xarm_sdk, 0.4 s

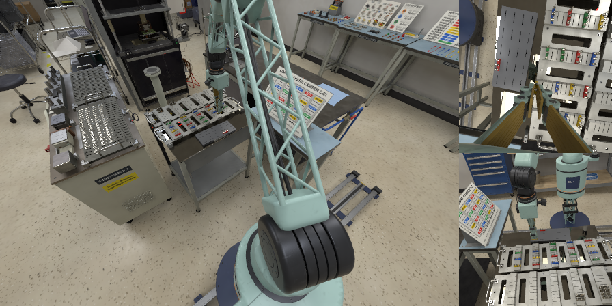R 866 -309 106, -3 0 -100, 100 6 -3, 6. Camera 43 167 795, 53 -36 -77, -56 -83 0
arm.set_servo_cartesian([865.7, -308.8, 106.4, -178.5, -0.3, 93.4])
arm.set_gripper_position(31)

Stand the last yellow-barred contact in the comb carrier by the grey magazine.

arm.set_servo_cartesian([883.7, -307.5, 84.9, -180.0, 0.1, 94.0])
arm.set_gripper_position(0)
